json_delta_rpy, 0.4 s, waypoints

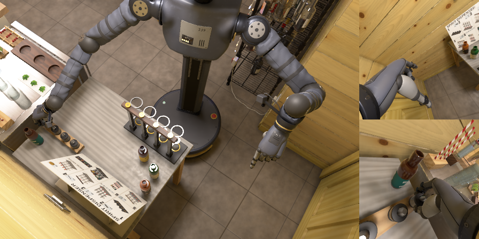R 500 -640 66, 0 0 -100, 29 -96 0, 26, tips 11 27 124, 27 65 125, 9 69 125, -10 43 56, -21 38 54. L 521 340 502, 0 0 -100, -97 26 0, 72, tips 15 12 123, 15 -106 124, 6 -44 74, -10 -40 66, -21 -39 60. Base. Camera 920 121 1463, -41 -8 -91, -27 96 4

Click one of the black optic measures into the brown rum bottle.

{"right": {"position": {"x": 35.9, "y": -3.6, "z": 124.5}, "rotation": {"roll": -1.2, "pitch": 0.8, "yaw": 3.5}, "grip": 0.12, "thumb": {"thumb_x": 9.6, "thumb_y": 46.2, "thumb_z": -24.0}, "index": {"index_x": -6.4, "index_y": -24.0, "index_z": -9.9}, "middle": {"middle_x": -4.7, "middle_y": -27.9, "middle_z": -14.0}, "ring": {"ring_x": -0.2, "ring_y": 0.2, "ring_z": -0.4}, "little": {"little_x": 0.6, "little_y": 0.0, "little_z": 0.4}}, "left": {"position": {"x": -0.3, "y": 0.1, "z": 0.2}, "grip": 0.74, "thumb": {"thumb_x": 0.0, "thumb_y": -0.3, "thumb_z": 0.1}, "index": {"index_x": -0.3, "index_y": -0.9, "index_z": 0.1}, "middle": {"middle_x": 0.0, "middle_y": 0.0, "middle_z": 0.8}, "ring": {"ring_x": -0.1, "ring_y": -0.1, "ring_z": -0.1}, "little": {"little_x": 0.0, "little_y": 0.2, "little_z": 0.3}}, "base": {"forward": 0.1, "left": 0.0, "turn_left": 0.0}}
